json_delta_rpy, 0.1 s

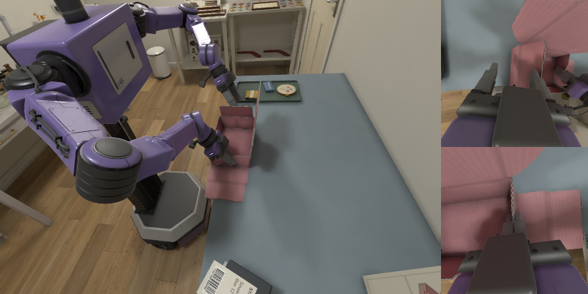R 467 -119 33, 54 -1 -84, 0 -100 1, 6. L 467 127 122, 49 -33 -81, -16 -94 28, 70. Base. Camera 545 -588 623, -16 66 -73, 99 13 -10

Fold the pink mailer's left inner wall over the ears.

{"right": {"grip": 0.00}, "left": {"position": {"x": 2.4, "y": -5.6, "z": -2.7}, "rotation": {"roll": 1.3, "pitch": -1.8, "yaw": 1.1}}}
